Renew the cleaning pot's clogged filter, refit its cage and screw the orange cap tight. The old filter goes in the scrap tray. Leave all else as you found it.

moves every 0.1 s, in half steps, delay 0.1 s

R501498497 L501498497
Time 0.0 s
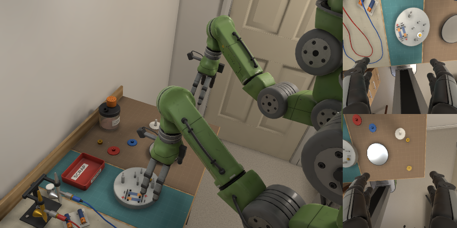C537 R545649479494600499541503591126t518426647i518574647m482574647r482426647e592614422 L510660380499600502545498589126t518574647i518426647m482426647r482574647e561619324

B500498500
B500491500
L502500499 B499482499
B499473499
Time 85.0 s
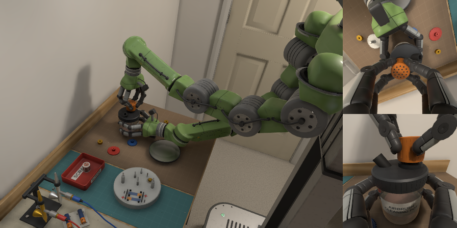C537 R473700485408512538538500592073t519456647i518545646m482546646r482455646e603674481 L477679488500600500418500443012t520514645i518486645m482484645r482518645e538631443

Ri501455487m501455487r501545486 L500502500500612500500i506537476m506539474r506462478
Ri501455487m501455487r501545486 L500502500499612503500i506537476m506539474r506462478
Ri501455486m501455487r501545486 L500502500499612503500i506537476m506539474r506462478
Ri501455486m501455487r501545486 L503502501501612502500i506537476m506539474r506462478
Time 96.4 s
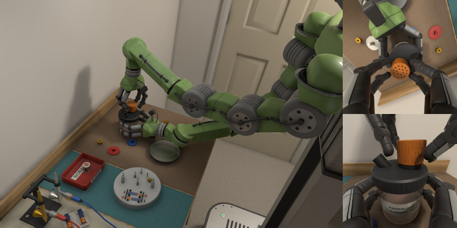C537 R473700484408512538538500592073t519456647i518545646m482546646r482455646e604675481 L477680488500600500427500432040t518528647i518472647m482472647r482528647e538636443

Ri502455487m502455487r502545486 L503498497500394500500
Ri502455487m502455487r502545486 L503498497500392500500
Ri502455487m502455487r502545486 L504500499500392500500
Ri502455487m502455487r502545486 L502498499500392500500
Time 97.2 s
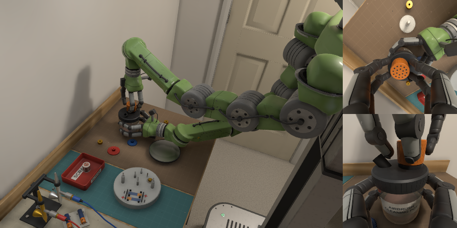C537 R473700484408512538538500592073t519456647i518545646m482546646r482455646e604675481 L477680488500600500551500414040t518528647i518472647m482472647r482528647e537637444

Ri502455487m502455487r502545486
Ri502455487m502455487r502545486
Ri502455487m502455487r502545486
Ri502454487m502455487r502545486 L501498497500498500500t500495500i500505500m500506500r500495500
Ri502454487m502455487r502545486
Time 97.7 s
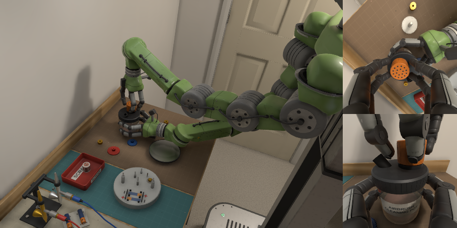C537 R473700484408512538538500592073t519456647i518545646m482546646r482455646e604675481 L477680488500600500554500416039t518528647i518472647m482472647r482528647e537637444

Ri502455487m502455487r502545486 L502498499500496500500t500495500i500505500m500506500r500495500
Ri502455487m502455487r502545486 L504498499501496502500t500495500i500505500m500506500r500495500
Ri502455487m502455487r502545486 L504498499501496502500t500495500i500505500m500506500r500495500
Ri502455487m502455488r502545486 L504498499500496500500t500495500i500505500m500506500r500494500
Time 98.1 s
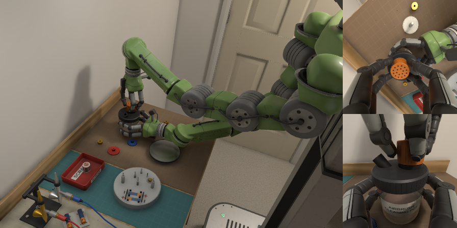C537 R473700484408512538538500592073t519456647i518545646m482546646r482455646e604675481 L477680488500600500557500418026t518521647i518479647m482480647r482522647e537637443

Ri502454487m502455488r502545486 L504498499500496500500t501500500i500501500m500501500r500494500
Ri502454487m502455487r502545486 L504500499500496500500t500489496i500516494m500517493r500484494
Ri502454487m502455487r502545486 L504500499500508500500t500478490i500530485m500531484r500471485
Ri502454487m502455487r502545486 L502498499500532500500t500478490i500531484m500532483r500470484
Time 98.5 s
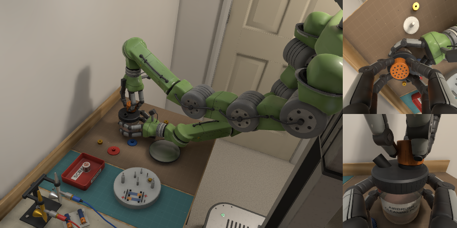C537 R473700484408512538538500592073t519456647i518545646m482546646r482455646e604675481 L477680488500600500558500419021t519518646i518481646m482482647r482518647e538637443

Ri502454487m502455487r502545486 L502498499500560500500t500479490i500531484m500533483r500470484
Ri502454487m502455487r502545486 L504496499500584500500t499478489i500532483m500533482r500469483
Ri502455487m502455488r502545486 L504496499500598500500t498477489i500533482m500534481r500467482
Ri502455487m502455488r502545486 L504496499500604500500t498475487i500537479m500538478r500464479
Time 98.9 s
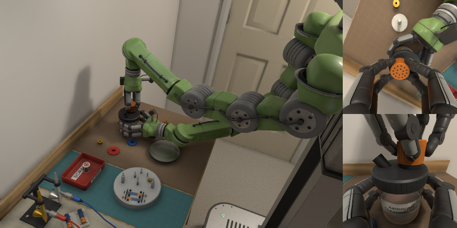C537 R473700484408512538538500592073t519456647i518545646m482546646r482455646e604675481 L477681488500600500516500401017t520516645i518483645m482484646r482516646e538637443

Ri502454487m502455487r502545486 L504496499500606500500t498473486i500538477m500539476r500462477
Ri502454487m502455487r502545486 L504496499500606500500
Ri502454487m502455487r502545486 L503496497500604500500
Ri502454487m502455488r502545486 L503496497500604500500
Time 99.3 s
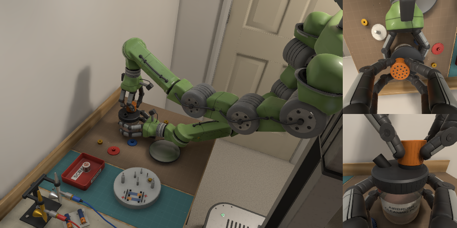C537 R473700484408512538538500592073t519456647i518545646m482546646r482455646e604675481 L477681488500600500445500416016t520516645i518483645m482484646r482516646e538636443

Ri502455487m502455488r502545486 L503496497500604500500
Ri502455487m502455487r502545486 L503496497500606500500
Ri502455487m502455487r502545486 L503496497500606500500
Ri502454487m502455487r502545486 L501496497500606500500
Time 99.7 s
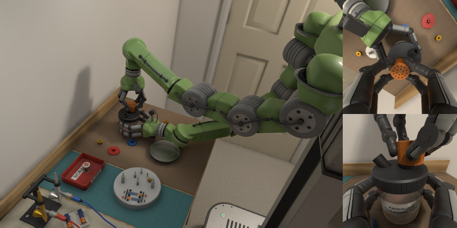C537 R473700484408512538538500592073t519456647i518545646m482546646r482455646e604675481 L477681488500600500401500485016t520516645i518483645m482484646r482516646e538634443

Ri502454487m502455488r502545486 L502496499500606500500
Ri502455487m502455488r502545486 L502496499500604500500e500494500
Ri502454487m502455488r502545486e496498501 L503496497501604502500
Ri502454487m502455487r502545486 L503496497500604500500
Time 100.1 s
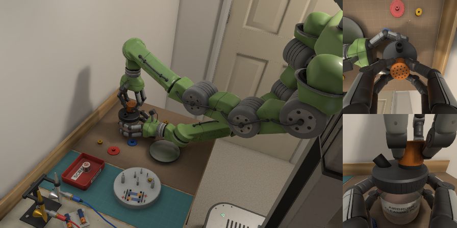C537 R473700484408512538538500592073t519456647i518545646m482546646r482455646e604675481 L477681488500600500412500547016t520516645i518483645m482484646r482516646e538633443

Ri502454487m502455487r502545486 L502496499500606500500
Ri502455487m502455488r502545486 L502496499500606500500t498474486i501538478m501539477r501462477
Ri502454487m502455488r502545486 L502496499500590500500i501538477m501538477r501463477
Ri502454487m502455488r502545486 L502496499500562500500i501538477m501538477r501463477
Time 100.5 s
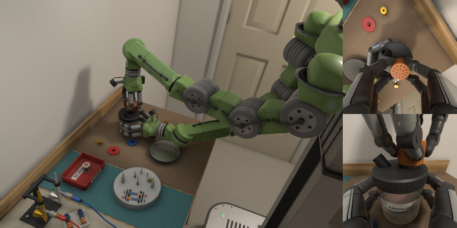C537 R473700484408512538539500592073t519456647i518545646m482546646r482455646e604675481 L477681488500600500466500594016t521515645i518483645m482486645r482516645e539631442

Ri502455487m502455488r502545486 L502496499501536502500t496475486i502539477m502535478r502463477
Ri502455487m502455488r502545486 Li502539476m502533479r502463477
Ri502454487m502455488r502545486 L500496500501508502500i502539476m502531479r502464477
Ri502454487m502455488r502545486 Lt493475486i502539476m502531480r502464478
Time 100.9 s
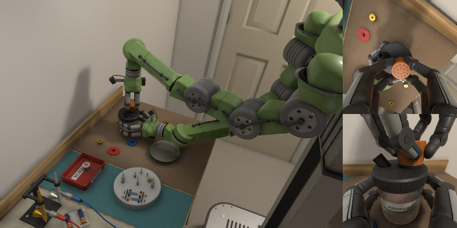C537 R473700485409513540540500592073t519456647i518545646m482546646r482455646e603674480 L478681487501600500486500599015t524514645i518483645m482490645r482515645e539630442

Ri502454487m502455488r502545486 Li502539476m503531480r502464478
Ri502455487m502455488r502545486 L500496500501500502500t497486494i501522491m501517492r501480491
Ri502455487m502455488r502545486 L500496500501490502500t501500500i500501500m500501500r500499500
Ri502454487m502455488r502545486 L500496500501486502500t500501500i500499500m500499500r500501500
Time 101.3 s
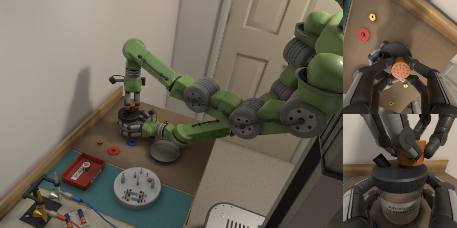C537 R473700485409513540540500592073t519456647i518545646m482546646r482455646e603674480 L477681488501600500483500598017t524515645i518482646m482489645r482515645e539630442

Ri502455487m502455488r502545486 L500498500501488502500t499502500m500498500r500502500
Ri502455487m502455488r502545486 L499494498500492500500t499502500i500500499r500502500
Ri502454487m502455488r502545486 L501488497t499502500i500499500m500498500r500503500
Ri502455487m502455488r502545486 L501478497t497509500i500492500m500487500r500510500
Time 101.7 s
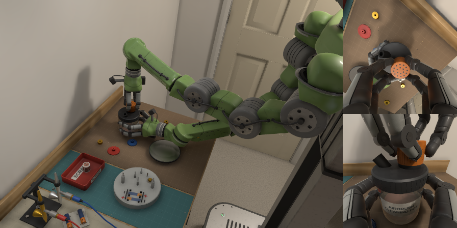C537 R473700485408512538539500592073t519456647i518545646m482546646r482455646e603674481 L477680488501600500477500597022t524518645i518480646m482486646r482518646e539630442

Ri502455487m502455488r502545486 L501472497t496516500i500484500m500479499r500517500
Ri502455487m502455488r502545486 L501474497t496513501i500488500m500479499
Ri502454487m502455488r502545486 Li500495501m500490501r500507501
Ri502454487m502455488r502545486 L504496499m500499501
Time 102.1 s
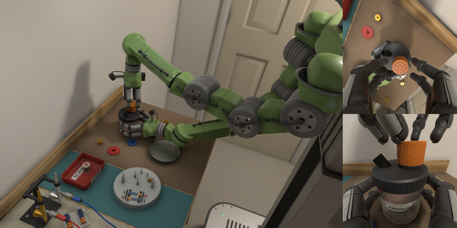C537 R473700485408512538538500592073t519456647i518545646m482546646r482455646e604675481 L477676488500600500477500597049t520532646i518467646m482465646r482534646e538627443

Ri502454487m502455488r502545486
Ri502455487m502455488r502545486 Lt499500500r500499500
Ri502455487m502455488r502545486 L504492499
Ri502454487m502455488r502545486 L504482499m500501500
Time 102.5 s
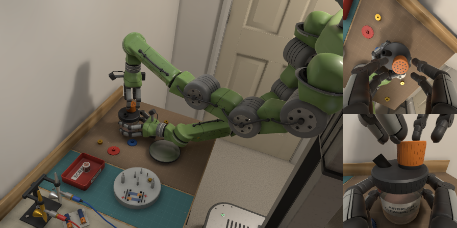C537 R473700485408512538538500592073t519456647i518545646m482546646r482455646e604675481 L477676488500600500476500597050t519533646i518467647m482466646r482534647e538627443

R504496499i502454487m502455488r502545486 L501470489501502504500
R504494499i502454487m502455488r502545486 L495462470503504510500
R500490500i502455487m502455488r502545486 L487464447506508519500
R492486501i502455487m502455488r502545486 L485478427508512525500
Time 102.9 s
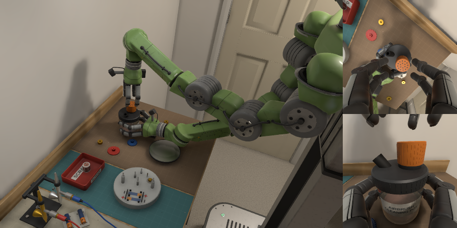C537 R473700485408512538538500592073t518456647i518545646m482546646r482455646e604675481 L476670484496600502478497598050t518533646i518467647m482467647r482533647e539627441

R478484505i502455487m502455488r502545486 L483490415507516529500
R461486509i502455487m502455488r502545486 L480494412507516529500
R450490514i502455487m502455488r502545486 L478494413506516532500
R440492517i502455487m502455488r502545486 L478496413506514532500
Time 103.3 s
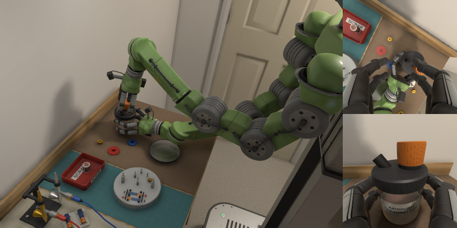C537 R466698486408512538538500592073t518456647i518545646m482546646r482455646e597672480 L470667466473596511492487599050t518533646i518467647m482467647r482533647e547642426

R442496517i502455487m502455488r502545486 L482496418504514530500
R446496515i502455487m502455488r502545486 L484494425502512527500
R460498513i502455487m502455488r502545486 L487494441503510522500
R473498509i502455487m502455488r502545486 L493496460501506516500
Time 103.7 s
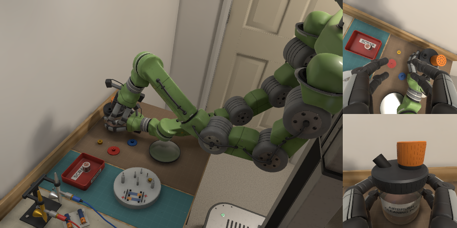C537 R456698489408512538538500592073t518456647i518545646m482546646r482455646e588669480 L466666452458589516503483599050t518533646i518467647m482467647r482533647e552651418

R489502506i502455487m502455488r502545486 L497498478
R497502503i502455487m502455488r502545486 L502498493499502504500
R503504501i502455487m502455488r502545486 L502498499
R502500499i502455487m502455487r502545486 L503498501500500500500
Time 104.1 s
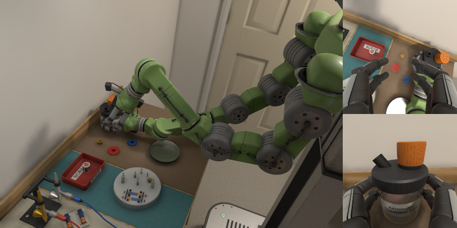C537 R453700490408512538538500592073t518456647i518545646m482546646r482455646e583667480 L465666448453586518507483598050t518533646i518467647m482467647r482533647e555654414

R502500499i502455487m502455487r502545486
Ri502455487m502455488r502545486
Ri502454487m502455488r502545486
Ri502454487m502455487r502545486
Ri502454487m502455487r502545486
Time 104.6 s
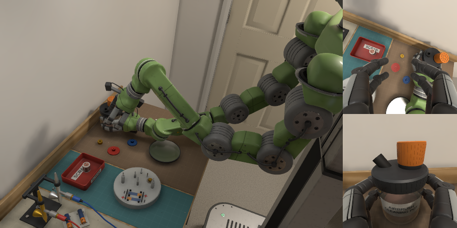C537 R453700490408512538538500592073t518456647i518545646m482546646r482455646e582666480 L465666448453587518506483598050t518533646i518467647m482467647r482533647e554654414

Ri502454487m502455488r502545486
Ri502454487m502455488r502545486
Ri502454487m502455487r502545486
Ri502454487m502455487r502545486 L501500502
Ri502454487m502455487r502545486
Ri502454487m502455488r502545486 L503498501
Ri502454487m502455488r502545486
Rt499523497i502465493m502465493r502535492
Rt500508499i501487499m501488499r501512499
Rt500499500i500501500m500501500r500499500
Rt500499500r500499500
R503500501t500499500i500501500m500501500r500499500
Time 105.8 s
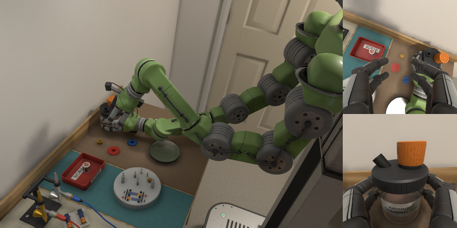C537 R453700490408512538538500592077t518454647i518547646m482548646r482454646e582666480 L465666448453587518506483598050t518533646i518467647m482467647r482533647e554654414

Rt500498500i500501500m500501500r500498500
Rt500494500i500504500m500504500r500495500
Rt500488500i500510500m500510500r500489500
Rt500486500i500514500m500514500r500486500
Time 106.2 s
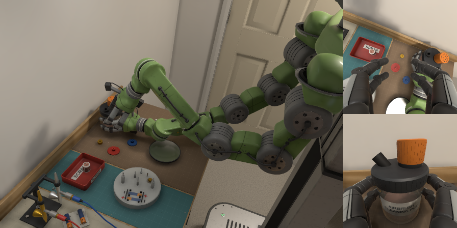C537 R453700490408513538538500592085t518450647i518550646m482551646r482450646e582667480 L465666448453587518506483598050t518533646i518467647m482467647r482533647e554654414

Rt500486500i500516500m500516500r500484500
Rt500490500i500513500m500512500r500487500
Rt500493500
Rt500496500
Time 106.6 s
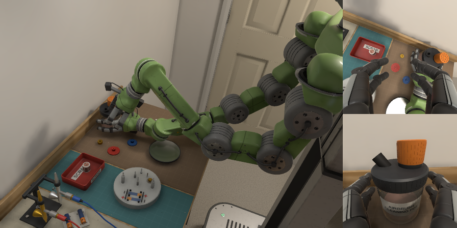C537 R453700490408512538538500592121t518433647i518569646m482570646r482431646e582667480 L465666448453587518506483598050t518533646i518467647m482467647r482533647e554654414

hold
hold
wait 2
R504498501
hold
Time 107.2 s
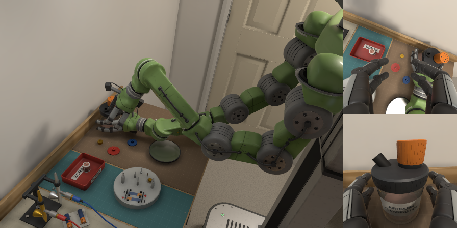C537 R453700490408512538538500592125t518430647i518571646m482571646r482430646e582667480 L465666448453587518506483598050t518533646i518467647m482467647r482533647e554654414

R506498498
R508496498
R515496495
R525494492
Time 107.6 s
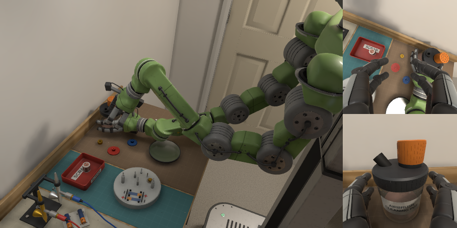C537 R453700490408512538538500592125t518430647i518571646m482571646r482430646e583667480 L465666448453587518506483598050t518533646i518467647m482467647r482533647e554654414

R542490486
R558484479
R571480473
R577474471
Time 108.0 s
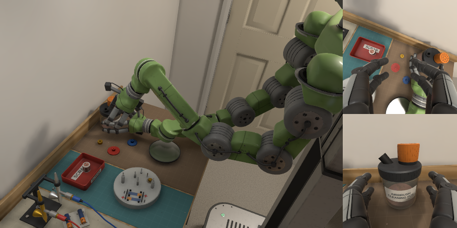C537 R463698486408513538538500593125t518430647i518570646m482571646r482430646e595671480 L465666448454587518506483598050t518533646i518467647m482467647r482533647e554654414

R575470472
R567470474
R549474482
R532484488
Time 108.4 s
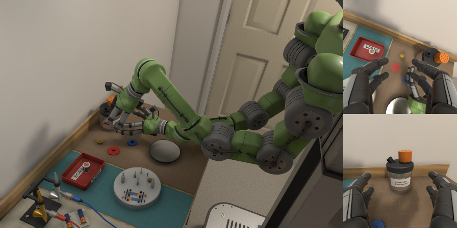C537 R475693481408513538538500593125t518430647i518570646m482571646r482430646e606673480 L465666448453587518506483598050t518533646i518467647m482467647r482533647e554654414

R515490495
hold
hold
hold
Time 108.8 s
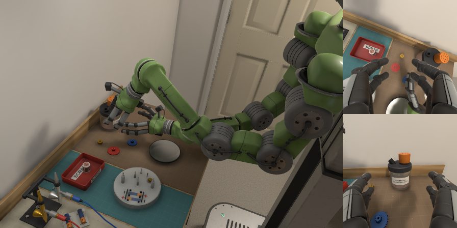C537 R479691479408513538538500592125t518430647i518570646m482571646r482430646e610673481 L465666448453587518506483598050t518533646i518467647m482467647r482533647e554654414

hold
hold
hold
hold
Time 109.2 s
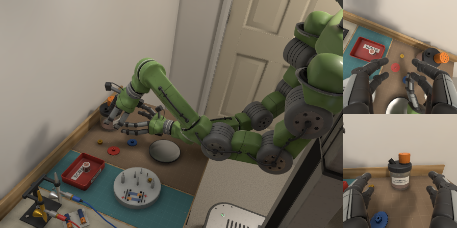C537 R479691479408512538538500592125t518430647i518570646m482571646r482430646e609673481 L465666448453587518506483598050t518533646i518467647m482467647r482533647e554654414

hold
hold
hold
hold
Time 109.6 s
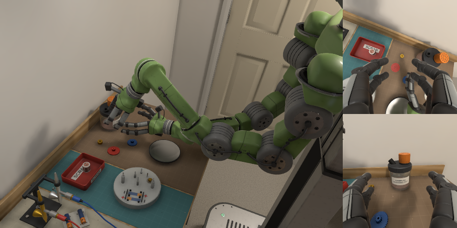C537 R479691479408512538538500592125t518430647i518570646m482571646r482430646e609673481 L465666448453587518506483598050t518533646i518467647m482467647r482533647e554654414

done
